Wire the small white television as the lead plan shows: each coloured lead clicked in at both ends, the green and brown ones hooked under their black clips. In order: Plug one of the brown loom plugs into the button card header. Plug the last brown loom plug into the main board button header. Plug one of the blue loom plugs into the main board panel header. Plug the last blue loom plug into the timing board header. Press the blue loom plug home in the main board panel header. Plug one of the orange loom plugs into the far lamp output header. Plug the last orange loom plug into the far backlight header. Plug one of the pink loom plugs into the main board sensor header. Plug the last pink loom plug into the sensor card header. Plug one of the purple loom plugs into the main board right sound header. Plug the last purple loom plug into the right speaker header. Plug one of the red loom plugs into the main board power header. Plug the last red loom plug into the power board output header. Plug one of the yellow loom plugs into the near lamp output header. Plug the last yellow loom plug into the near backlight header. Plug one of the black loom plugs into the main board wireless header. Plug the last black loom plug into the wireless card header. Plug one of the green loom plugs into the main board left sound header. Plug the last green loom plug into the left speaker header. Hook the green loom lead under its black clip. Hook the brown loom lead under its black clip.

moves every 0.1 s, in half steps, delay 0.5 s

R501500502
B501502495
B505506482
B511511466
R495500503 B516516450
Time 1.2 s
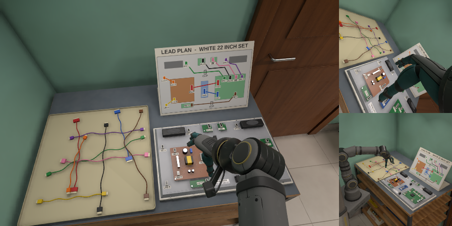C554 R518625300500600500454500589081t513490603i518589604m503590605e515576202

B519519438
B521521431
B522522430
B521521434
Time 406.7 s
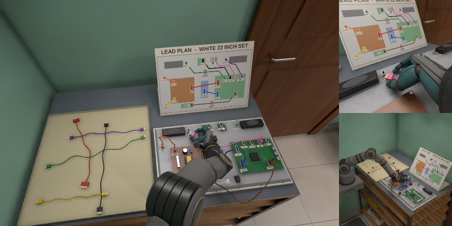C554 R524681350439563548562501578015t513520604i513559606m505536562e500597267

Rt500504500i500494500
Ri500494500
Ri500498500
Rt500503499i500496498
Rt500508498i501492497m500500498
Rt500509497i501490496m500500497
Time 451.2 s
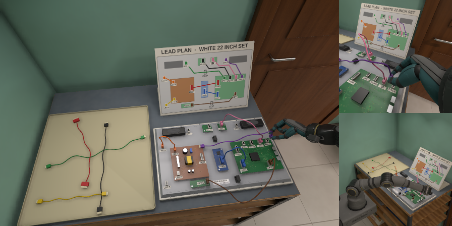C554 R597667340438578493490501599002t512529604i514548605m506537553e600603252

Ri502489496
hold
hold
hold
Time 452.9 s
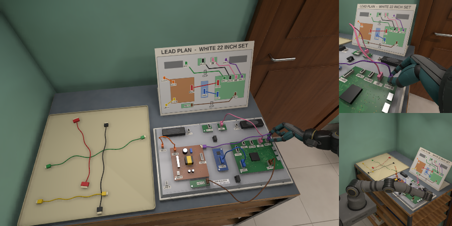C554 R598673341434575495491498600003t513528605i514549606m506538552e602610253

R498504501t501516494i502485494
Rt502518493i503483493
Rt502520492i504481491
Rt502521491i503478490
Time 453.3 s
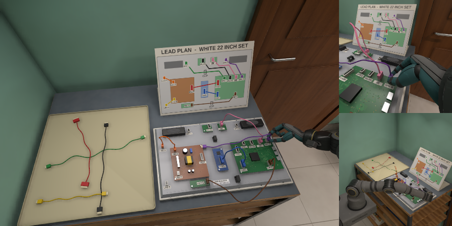C554 R598674341434575496491497600003t513528605i514549606m506538552e602611253

Rt503522491i501477489
R500504500502498499500t503524490i505476488
R499504498t503524489i505475487
R499506498503498501500
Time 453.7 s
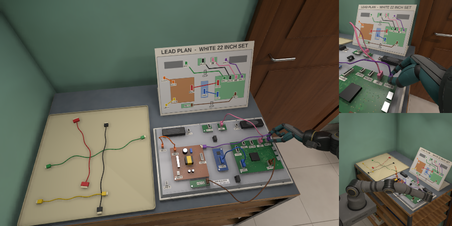C554 R598674341434575496490497600002t513529604i518549606m506538552e603611253

R499508498503498501500
R499510498504498500500
hold
R497508499
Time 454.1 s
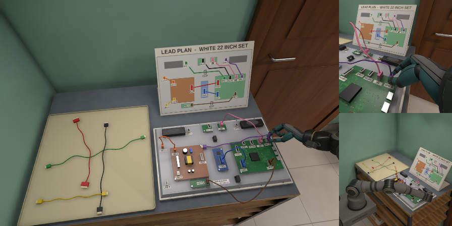C554 R598674341434575496490496599001t513529604i513549605m506538552e603611253

hold
hold
hold
hold
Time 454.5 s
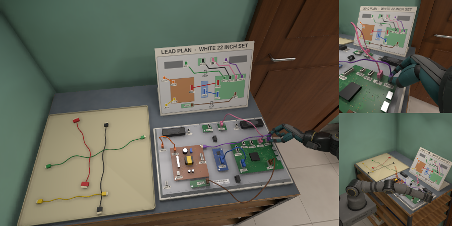C554 R598675341434575497489494599001t513530604i514549605m506538552e603612253

hold
R499508498498504501500
R499508498500508500500
R499510498
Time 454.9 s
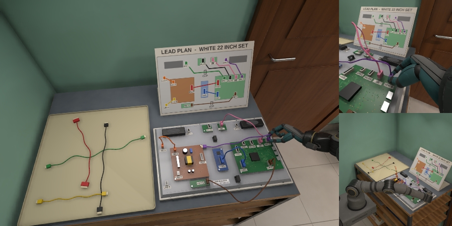C554 R598675341434575498489494599001t513529604i514548605m506538552e603612252

R499512498502502499500
hold
R497510499502498499500
hold
R497508499500500500500
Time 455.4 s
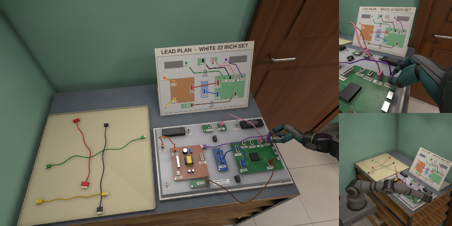C554 R598675341434575499492493599001t513530604i514549605m506538552e603611252

hold
hold
hold
hold
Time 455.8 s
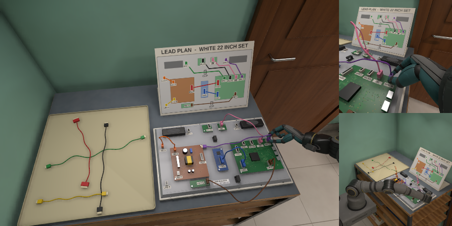C554 R598675341434575500492492599001t514530604i514549605m506538552e604610251

hold
R497508499498500497500t503528487i506471484
R496508500499500494500t503529486i506470483
R496510500500498493500
R496514498502496496500
R496518498503496498500
R496520498506496499500
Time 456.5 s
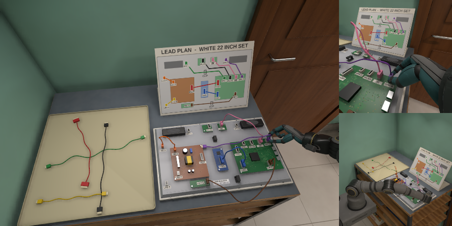C554 R598675341434575501492492599001t513530604i514549605m506538552e604610251

R496518498504496500500
hold
R497514499
hold
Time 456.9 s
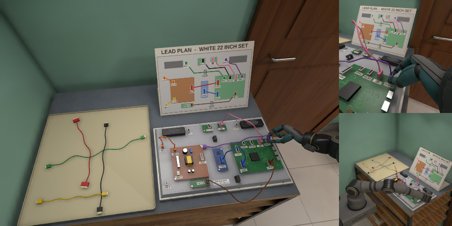C554 R598675341436577501491491599001t514530604i513548605m506538552e604609251

hold
R499504498
R500500500500500500500
R502498499t500528486
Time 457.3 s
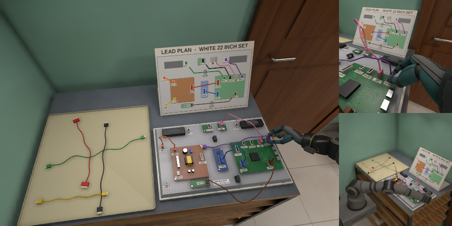C554 R598676341436576502489488599001t515530604i513549605m506538552e605611251

hold
hold
hold
Rt501518493i504480491
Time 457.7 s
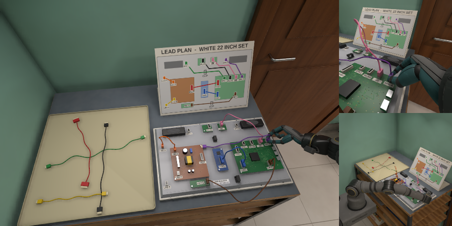C554 R598676341436576502489488599001t515530604i513549605m506538552e605611251

Rt500503499i500496499
Rt500499500i500501500
Rt500498500i500501500
Rt500498500i500501500
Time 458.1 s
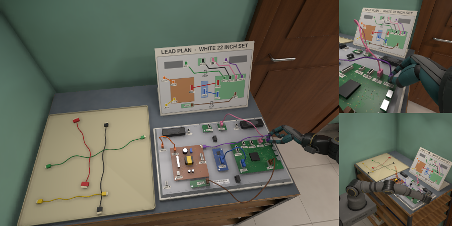C554 R598676341435576502489488599001t514530604i513549605m506538552e605610251

Rt500497500i500501500
Rt500495500i500505499m500499502
Rt499496500i499506499m500500504
Rt499497500i500504499m500499504
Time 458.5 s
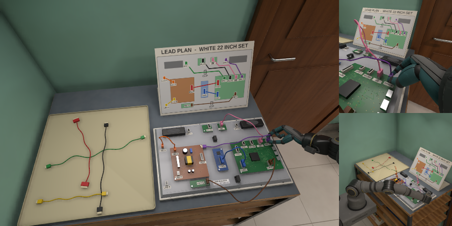C554 R598676341436576502489488599004t514528604i513551606m506538552e605610251

Ri500501500m499499506
hold
Rm500501503
Rm500500502
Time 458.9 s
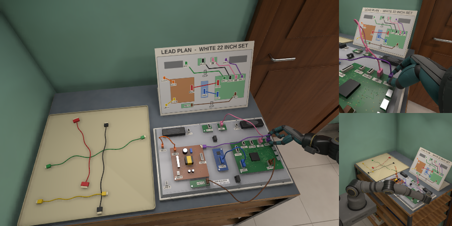C554 R598676341436576502489488599009t514525604i513554606m506538553e605610251

Rm500500502
hold
Rm500500502
hold
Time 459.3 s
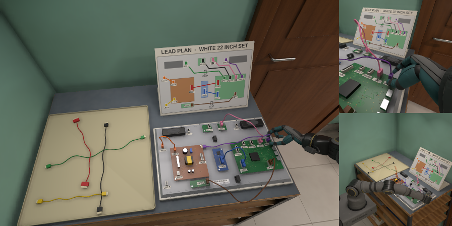C554 R598676341436576502489488599012t513523604i513557605m505537560e605610251

R503492501
R507484500
R514472501
R518466498
R522456498
R524448497
R518436491500500496500
R507424484501500490500
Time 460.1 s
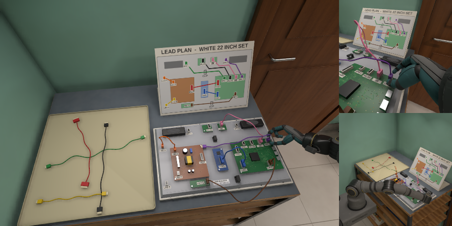C554 R599675341436576502489488599011t513523604i513556605m505537562e605610251

R496416479502500485500
R493412476502500485500
R494434483502500487500
R496462490
